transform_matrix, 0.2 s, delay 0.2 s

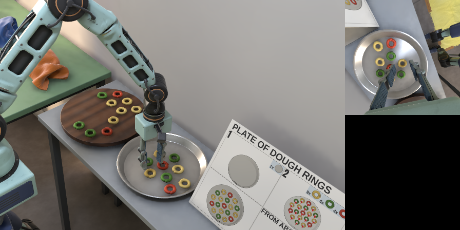R 465 -155 86, 0 -1 -100, -98 20 0, 47. Base. Camera -238 -874 1110, 57 52 -64, 71 -70 6
matrix: -0.196 -0.981 0.001 0.465 -0.981 0.196 -0.006 -0.155 0.006 -0.002 -1.000 0.086; gripper: 0.047
base: 0.000 0.000 0.000

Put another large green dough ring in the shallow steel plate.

matrix: -0.196 -0.981 -0.005 0.453 -0.981 0.196 -0.002 -0.057 0.003 0.005 -1.000 0.086
